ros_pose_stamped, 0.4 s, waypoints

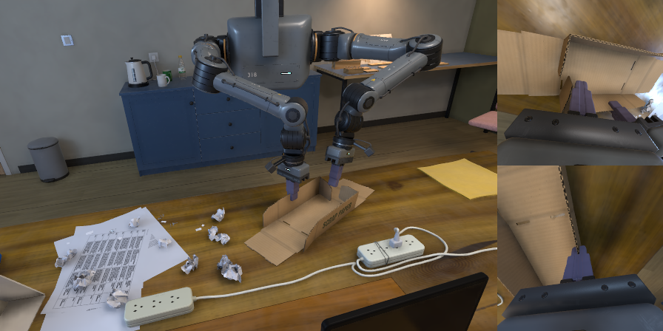R 476 50 61, 0 0 -100, -73 -69 0, 2. L 443 190 88, 19 -20 -96, 66 -70 27, 0. Base. Camera 1355 -56 624, -89 -3 -45, -2 100 -4
right_pose: {position: {x: 0.4759, y: 0.0505, z: 0.0611}, orientation: {x: -0.919, y: 0.395, z: -0.002, w: 0.001}}
right_gripper: {position: 0.0019}
left_pose: {position: {x: 0.4426, y: 0.1904, z: 0.0881}, orientation: {x: 0.920, y: 0.367, z: 0.052, w: 0.127}}
left_gripper: {position: 0.0000}
base: {forward: 0.0000, left: 0.0000, turn_left: 0.000}

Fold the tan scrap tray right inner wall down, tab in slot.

right_pose: {position: {x: 0.4780, y: 0.0484, z: 0.0662}, orientation: {x: -0.919, y: 0.395, z: 0.016, w: 0.008}}
right_gripper: {position: 0.0000}
left_pose: {position: {x: 0.3855, y: 0.2495, z: 0.1087}, orientation: {x: 0.909, y: 0.363, z: 0.077, w: 0.192}}
left_gripper: {position: 0.0001}
base: {forward: -0.0002, left: 0.0003, turn_left: 0.001}
